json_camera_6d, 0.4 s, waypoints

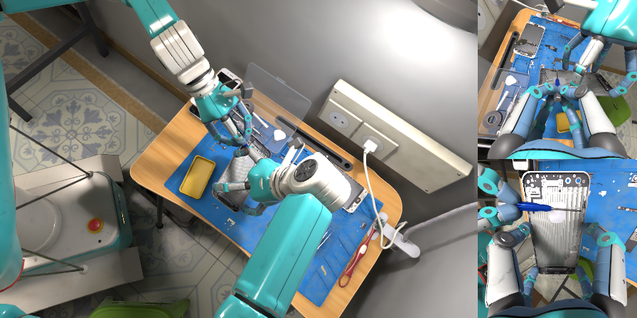R 6 45 687, -53 3 84, 13 99 4, 96, tips 0 -55 124, 53 0 124, 0 54 123, -56 0 124. L 3 -42 689, 50 69 53, 20 50 -84, 3, tips 0 8 122, 8 0 123, 0 -8 123, -9 0 123. Base. Camera 785, 5 -36 -93
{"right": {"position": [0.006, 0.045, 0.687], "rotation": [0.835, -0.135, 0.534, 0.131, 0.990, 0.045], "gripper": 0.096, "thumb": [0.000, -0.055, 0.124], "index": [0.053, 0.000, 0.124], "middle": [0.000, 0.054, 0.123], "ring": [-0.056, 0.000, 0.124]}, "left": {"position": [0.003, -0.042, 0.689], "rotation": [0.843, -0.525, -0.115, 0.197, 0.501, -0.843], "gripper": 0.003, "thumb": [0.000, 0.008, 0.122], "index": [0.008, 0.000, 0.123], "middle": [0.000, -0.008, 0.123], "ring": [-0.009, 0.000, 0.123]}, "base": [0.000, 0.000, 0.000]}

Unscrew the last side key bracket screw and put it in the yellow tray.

{"right": {"position": [0.006, 0.044, 0.686], "rotation": [0.834, -0.142, 0.534, 0.136, 0.989, 0.050], "gripper": 0.081, "thumb": [0.000, -0.039, 0.124], "index": [0.026, 0.000, 0.121], "middle": [0.000, 0.025, 0.120], "ring": [-0.027, 0.000, 0.122]}, "left": {"position": [0.003, -0.040, 0.688], "rotation": [0.327, -0.693, 0.643, 0.800, -0.159, -0.578], "gripper": 0.000, "thumb": [0.000, -0.003, 0.116], "index": [-0.009, 0.003, 0.112], "middle": [0.001, 0.007, 0.113], "ring": [0.008, 0.003, 0.113]}, "base": [0.000, 0.000, 0.000]}
